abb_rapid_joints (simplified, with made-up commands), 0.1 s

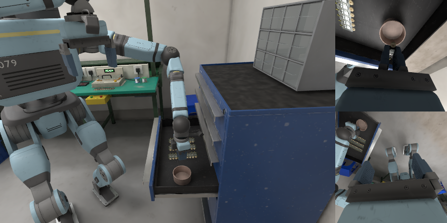R joints 100 5 -84 83 -81 98 -100, 551 88 628, 0 0 -100, 0 -100 0, 94. L joints 70 47 -109 83 79 -55 101, 583 380 150, -1 0 -100, 86 -51 -1, 12. Torso joints 260. Camera 1016 -81 719, -66 59 -46, 69 72 -6
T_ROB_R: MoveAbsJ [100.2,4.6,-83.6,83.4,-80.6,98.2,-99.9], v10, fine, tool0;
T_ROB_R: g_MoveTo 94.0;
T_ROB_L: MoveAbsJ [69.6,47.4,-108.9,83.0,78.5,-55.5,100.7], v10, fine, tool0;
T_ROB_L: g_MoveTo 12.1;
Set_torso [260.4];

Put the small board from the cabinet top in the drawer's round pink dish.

T_ROB_R: MoveAbsJ [100.2,4.6,-83.6,83.5,-80.7,98.2,-99.9], v10, fine, tool0;
T_ROB_L: MoveAbsJ [65.3,43.7,-108.8,76.7,77.9,-51.4,99.9], v300, fine, tool0;
T_ROB_L: g_MoveTo 7.4;
Set_torso [261.4];
